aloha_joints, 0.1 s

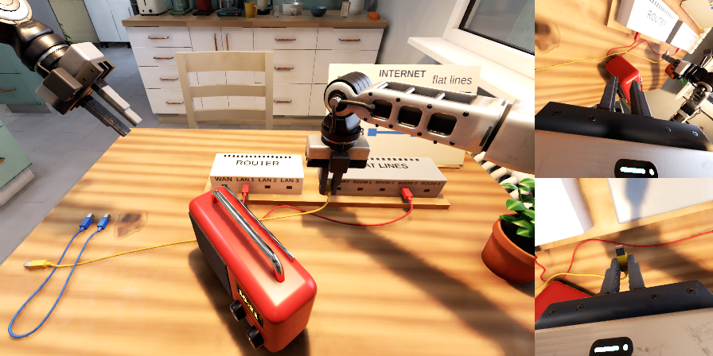R joints 88 19 -93 70 -91 86 -132, 532 -89 854, 0 0 -100, 5 -100 0, 14. L joints 92 57 -78 69 124 -95 27, 502 293 1007, -3 -62 -79, 17 -78 60, 22. Torso joints 342. Base. Camera 124 8 1224, 76 7 -65, 9 -100 0
[1.611, 0.986, -1.367, 1.200, 2.163, -1.659, 0.471, 0.20, 1.530, 0.334, -1.619, 1.229, -1.584, 1.500, -2.299, 0.13, 0.342, 0.000, 0.000, 0.000]

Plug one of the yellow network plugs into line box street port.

[1.612, 0.986, -1.367, 1.199, 2.163, -1.659, 0.470, 0.20, 1.481, 0.394, -1.639, 1.222, -1.614, 1.447, -2.362, 0.00, 0.342, 0.000, 0.000, 0.000]
